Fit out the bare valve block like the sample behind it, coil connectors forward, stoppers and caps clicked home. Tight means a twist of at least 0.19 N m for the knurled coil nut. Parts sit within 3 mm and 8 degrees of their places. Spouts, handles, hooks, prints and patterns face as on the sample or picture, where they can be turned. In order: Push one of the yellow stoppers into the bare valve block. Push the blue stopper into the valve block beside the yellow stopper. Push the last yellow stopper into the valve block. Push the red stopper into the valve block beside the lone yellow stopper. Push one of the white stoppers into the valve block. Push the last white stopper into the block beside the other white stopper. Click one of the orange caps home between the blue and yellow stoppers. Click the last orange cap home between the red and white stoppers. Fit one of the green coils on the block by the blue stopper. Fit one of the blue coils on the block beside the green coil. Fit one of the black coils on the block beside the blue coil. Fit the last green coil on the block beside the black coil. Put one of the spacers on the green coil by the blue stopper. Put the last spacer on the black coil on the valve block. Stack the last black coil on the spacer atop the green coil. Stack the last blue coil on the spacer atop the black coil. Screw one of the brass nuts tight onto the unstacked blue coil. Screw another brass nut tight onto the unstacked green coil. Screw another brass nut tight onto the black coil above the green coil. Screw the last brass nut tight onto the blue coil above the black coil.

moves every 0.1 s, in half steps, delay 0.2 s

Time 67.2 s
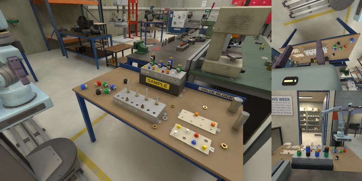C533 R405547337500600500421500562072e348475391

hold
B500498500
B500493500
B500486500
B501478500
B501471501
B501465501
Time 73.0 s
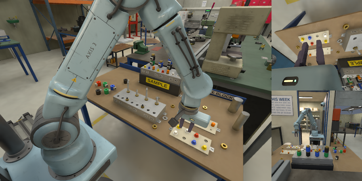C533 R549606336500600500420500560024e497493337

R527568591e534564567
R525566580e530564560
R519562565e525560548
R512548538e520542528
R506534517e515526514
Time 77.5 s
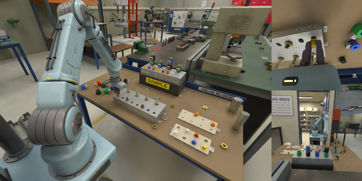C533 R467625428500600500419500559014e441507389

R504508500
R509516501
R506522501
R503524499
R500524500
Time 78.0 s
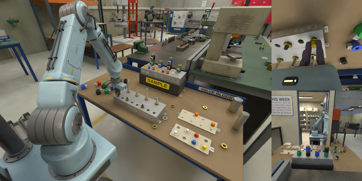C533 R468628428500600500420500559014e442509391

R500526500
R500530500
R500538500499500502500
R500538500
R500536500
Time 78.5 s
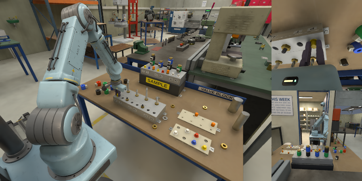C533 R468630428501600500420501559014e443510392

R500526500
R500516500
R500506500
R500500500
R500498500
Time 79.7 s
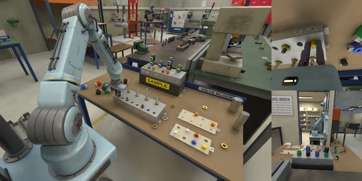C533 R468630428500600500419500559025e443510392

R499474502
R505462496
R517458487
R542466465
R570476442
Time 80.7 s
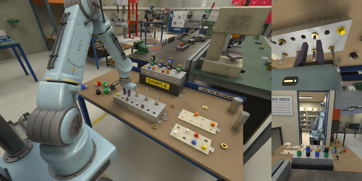C533 R486619412500600500420500559025e455500381

R596512422e583504466
R598514418e583506463
R595512419
R595512424
R596514422
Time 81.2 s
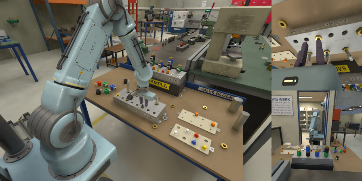C533 R515622388500600500419500559025e482500369

R597516420
R596514422
R596514422500502500500
R597514420
R594514421
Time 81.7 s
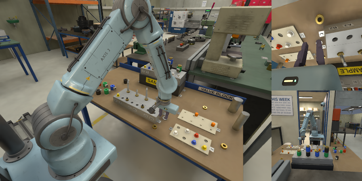C533 R541626366500600500419500559025e503505356

R594514421e557534455
R587518428e551538461
R574522439
R552524456
R527524479
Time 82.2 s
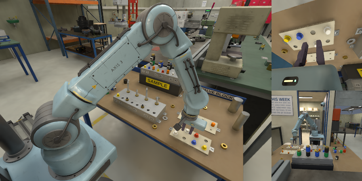C533 R565630346499600500420500560025e518515344

R510518494
R503510499
hold
hold
R501512498
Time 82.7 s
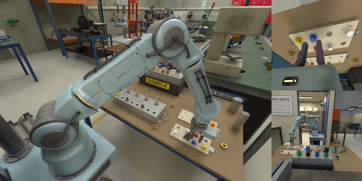C533 R571635341500600500420500560025e521519342

R501522498
R501528498
R501524498500500500475
hold
hold
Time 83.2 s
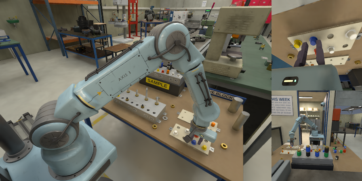C533 R571639341500600500420500560025e523522342

R500500500
hold
hold
R499498502
R499484502
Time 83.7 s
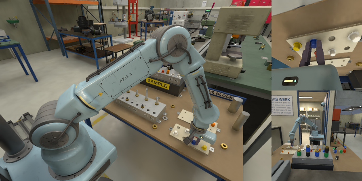C533 R571640341500600500420500560014e524523341

R495466504
R477450519
R457446537
R433448558
R416458571
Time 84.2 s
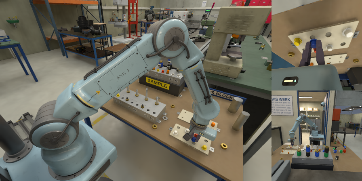C533 R569634342500600500420500560014e520518342

R407466577
R403472580
R402474582e424464553
R405476581
R405478581
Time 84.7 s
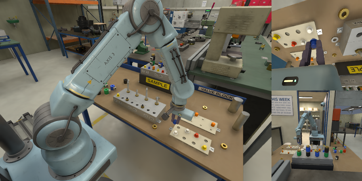C533 R547623361500600500420500560014e503504353

R403480580
R402482582
R402486582
R402488582
R405492581
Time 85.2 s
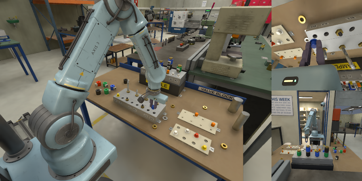C533 R521617383500600500420500560014e481497366

R404498583
R402504582e424510541
R404510578e427516540
R412516573e437522539
R423528566
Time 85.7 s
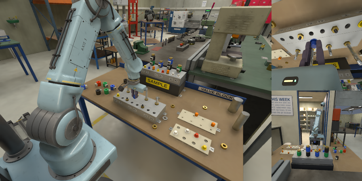C533 R495616406500600500420500560014e461497376

R438540554
R463540531
R486532512
R496518502
hold
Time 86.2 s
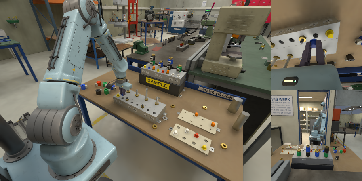C533 R477624421500600500420500560014e449504386

hold
R502506497
R500514496
R500520496
R501522498
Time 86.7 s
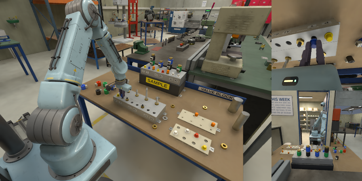C533 R476626421500600500420500560014e450506388

R501524498
R500524500
R501530498
R501536498
R501536498
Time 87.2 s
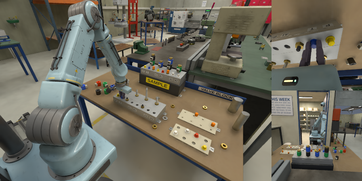C533 R476630421500600500420500560014e451508390

hold
R501526498
R501514498
R501504498
R501498498
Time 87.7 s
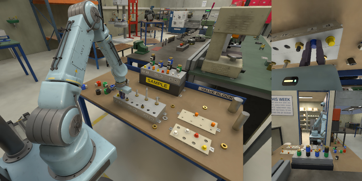C533 R476630421501600500420500560014e451508390

R501496498
hold
hold
R500500500500500500500
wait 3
R500500500500500500510
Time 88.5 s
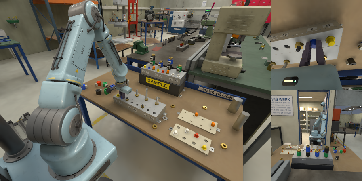C533 R476630421500600500420500560014e451508389

hold
hold
hold
R500492500
R497476501
R502462497
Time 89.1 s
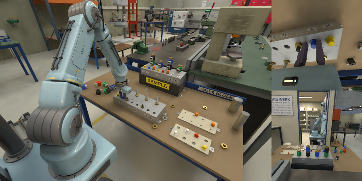C533 R476630421500600500420500560024e451508389

R514458488
R536462470
R567474447
R587486428
R596494422
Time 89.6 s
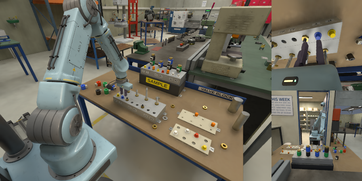C533 R481620417500600500420500560024e454500382

R596500422
R598506421
R597510420
R597512420
R597512420e574512462
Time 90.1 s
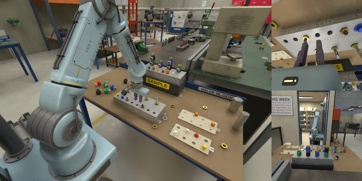C533 R507620395500600500420500560024e476498371

R598514421e572516461
R599514420
R597514420
R597514420
R596514422
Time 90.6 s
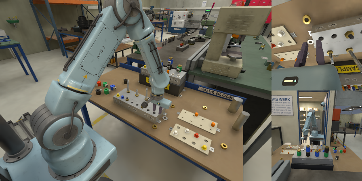C533 R531623376500600500420500560024e492501362

R598514418
R596514422
R596514422
R596514422
R589516425e552544459
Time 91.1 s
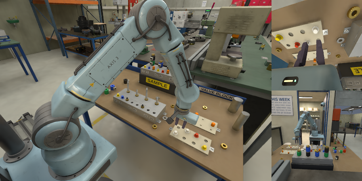C533 R557627354500600500420500560024e511509348

R578520435
R558524453
R533526473
R513522489
hold
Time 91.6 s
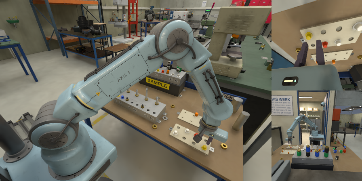C533 R579632335499600500420499560024e524520337

R500502500
hold
hold
R502512501
R503524499
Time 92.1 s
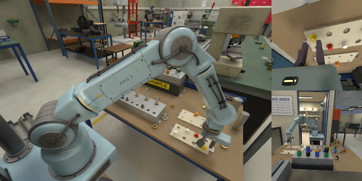C533 R580635334500600500420500560024e526523336

R503530499
R503524499500500500476
R501514498
hold
hold
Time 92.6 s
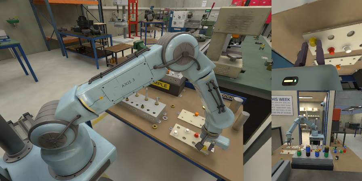C533 R581640334500600500420500560023e528527336

hold
hold
R497496501
R497484501
R495466504
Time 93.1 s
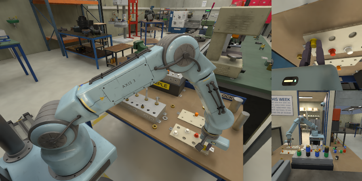C533 R581641334500600500420500560014e528527336

R476452521
R456446539
R429456560
R412466573
R405474581
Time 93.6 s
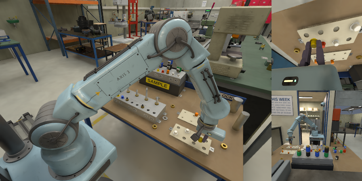C533 R572629342500600500420500560014e519515340

R401478583
R400482585
R401484583e431470557
R401484583
R401484583
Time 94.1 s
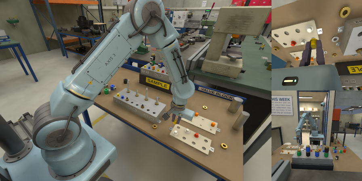C533 R548624362500600500420500560014e505506351

R401486583
R401486583
R402490582
R402492582
R401500583
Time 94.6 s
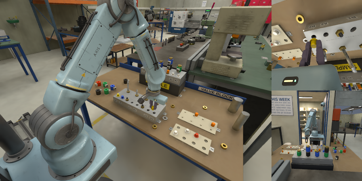C533 R519619387500600500420500560014e481499367

R405508581
R415518573
R430524558
R458526535
R481524517
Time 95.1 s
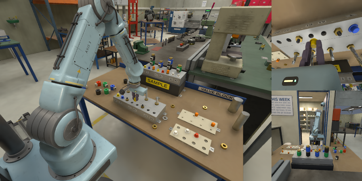C533 R495622407500600500420500560014e465501379

R497514505
R500506500
hold
hold
R503506499
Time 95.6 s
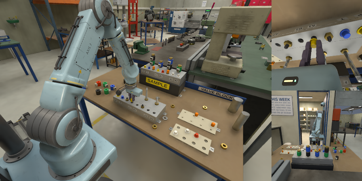C533 R493626409500600500420500560014e464503382

R503516499
R502522501
R500522500
R500524500
R501524498
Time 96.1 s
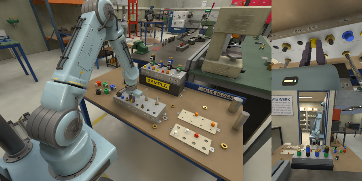C533 R493630409500600500420500560014e466506384

R500532500
R500538500
hold
hold
R500526500e510516511
R500516500e504508505
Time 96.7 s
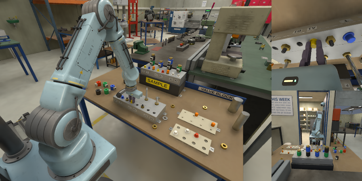C533 R493630409501600500420501560014e466506384

R500506500e503502499
R500498500
R501496498
hold
hold
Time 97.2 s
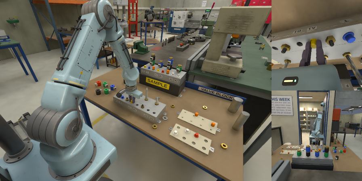C533 R493630409500600500420500560014e466506384

R500500500
hold
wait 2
R500500500500500500510
hold
hold
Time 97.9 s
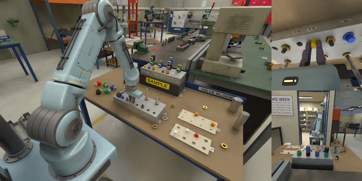C533 R493630409500600500420500560014e466506384

hold
R500494500
R497478501
R501464498
R512462491
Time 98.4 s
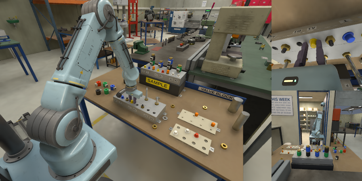C533 R493629409500600500420500560025e464505383

R534468478
R565478457
R588490443
R599500436
R601506432
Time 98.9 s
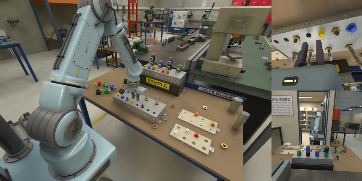C533 R500621404500600500420500560024e467500377

R601510432
R601512432
R600514434
R600514434e568526468
R597516435
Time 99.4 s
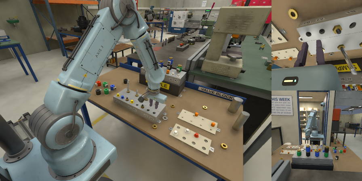C533 R527622386500600500420500560025e488502367

R600514434
R601514432
R601516432
R597516435
R594518437
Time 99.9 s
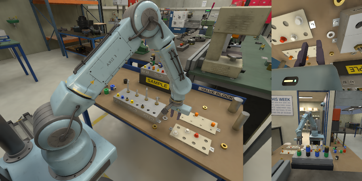C533 R554626368500600500420500560025e506510357

R578520447
R559524460
R532526477
R511522493
R503510499
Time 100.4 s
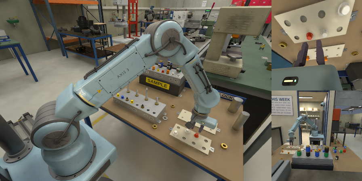C533 R577632352500600500420500560025e521521347

hold
hold
R500514500
R503526499
R504530498
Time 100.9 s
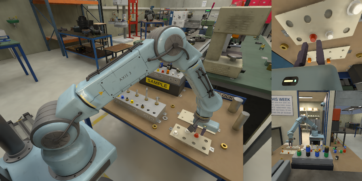C533 R578634351500600500420500560025e523524346

R503524499500500500475
R501516498
hold
hold
hold
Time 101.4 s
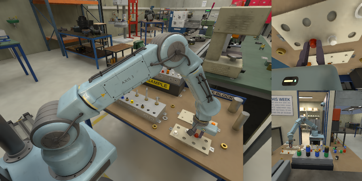C533 R579641351500600500420500560016e525528346

hold
R499496502
R499484502
R496468502
R478450513
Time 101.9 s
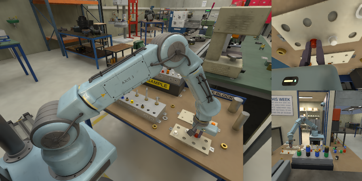C533 R579640351500600500420500560014e525528346

R459442527e454446522
R433448546
R413458560
R400464566
R397468567
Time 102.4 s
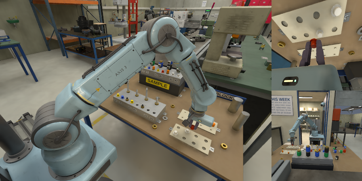C533 R568627358500600500420500560014e512514352

R400474566
R400474566
R399476568
R400478566
R397482567
